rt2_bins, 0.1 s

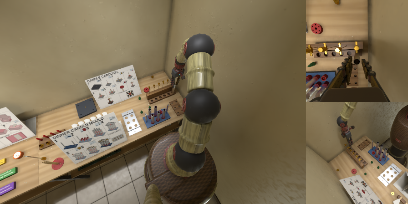R 589 -322 967, 0 0 -100, 0 -100 0, 33. Base. Camera 40 158 1853, 45 -21 -87, -43 -90 0

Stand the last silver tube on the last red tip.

0 128 128 127 128 128 128 227 128 128 128
